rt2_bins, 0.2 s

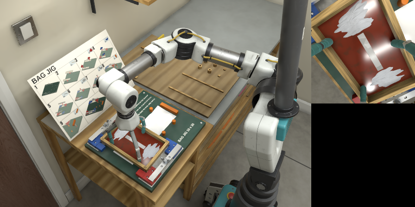R 494 192 52, 2 -7 -100, -90 -43 1, 137, tips 0 -77 200, 62 36 200, -66 39 200. Base. Camera 56 705 1004, 36 -57 -73, -85 -53 -1

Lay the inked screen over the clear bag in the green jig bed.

0 129 129 127 128 129 127 0 128 127 128 128 128 128 127 128 127 128 128 128
